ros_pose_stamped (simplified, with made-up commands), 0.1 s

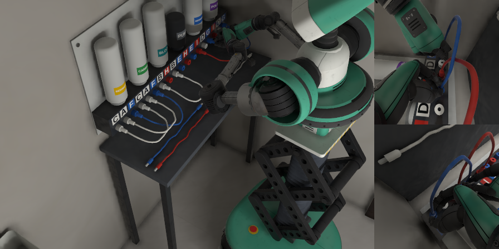R 592 -312 131, 88 -36 -31, 18 85 -49, 18, tips 15 30 124, 24 64 125, 6 64 125, -10 40 66, -21 39 60. L 586 -177 133, 82 8 -57, -34 86 -37, 0, tips 16 -39 125, 25 -55 127, 6 -50 124, -10 -41 64, -21 -40 57. Base. Camera -392 1025 1241, 48 -49 -73, -73 -68 -3
right_pose: {position: {x: 0.5922, y: -0.3118, z: 0.1308}, orientation: {x: -0.062, y: 0.807, z: -0.265, w: 0.525}}
right_gripper: {position: 0.0184}
right_thumb: {thumb_x: 0.0151, thumb_y: 0.0301, thumb_z: 0.1241}
right_index: {index_x: 0.0239, index_y: 0.0635, index_z: 0.1252}
right_middle: {middle_x: 0.0060, middle_y: 0.0636, middle_z: 0.1252}
right_ring: {ring_x: -0.0098, ring_y: 0.0398, ring_z: 0.0660}
right_little: {little_x: -0.0215, little_y: 0.0395, little_z: 0.0596}
left_pose: {position: {x: 0.5856, y: -0.1767, z: 0.1333}, orientation: {x: -0.248, y: 0.849, z: -0.086, w: 0.458}}
left_gripper: {position: 0.0000}
left_thumb: {thumb_x: 0.0157, thumb_y: -0.0393, thumb_z: 0.1249}
left_index: {index_x: 0.0251, index_y: -0.0549, index_z: 0.1269}
left_middle: {middle_x: 0.0057, middle_y: -0.0500, middle_z: 0.1238}
left_ring: {ring_x: -0.0100, ring_y: -0.0406, ring_z: 0.0636}
left_little: {little_x: -0.0210, little_y: -0.0398, little_z: 0.0574}
base: {forward: 0.0000, left: 0.0000, turn_left: 0.000}

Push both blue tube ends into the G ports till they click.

right_pose: {position: {x: 0.5976, y: -0.3114, z: 0.1275}, orientation: {x: -0.062, y: 0.807, z: -0.265, w: 0.524}}
right_gripper: {position: 0.0182}
right_thumb: {thumb_x: 0.0152, thumb_y: 0.0299, thumb_z: 0.1241}
right_middle: {middle_x: 0.0060, middle_y: 0.0635, middle_z: 0.1254}
right_ring: {ring_x: -0.0098, ring_y: 0.0397, ring_z: 0.0660}
right_little: {little_x: -0.0211, little_y: 0.0399, little_z: 0.0590}
left_pose: {position: {x: 0.5987, y: -0.1694, z: 0.1287}, orientation: {x: -0.252, y: 0.847, z: -0.079, w: 0.461}}
left_thumb: {thumb_x: 0.0155, thumb_y: -0.0495, thumb_z: 0.1218}
left_index: {index_x: 0.0221, index_y: -0.0460, index_z: 0.1235}
left_middle: {middle_x: 0.0058, middle_y: -0.0502, middle_z: 0.1240}
left_ring: {ring_x: -0.0101, ring_y: -0.0409, ring_z: 0.0642}
left_little: {little_x: -0.0207, little_y: -0.0399, little_z: 0.0574}
base: {forward: 0.0002, left: 0.0000, turn_left: 0.001}
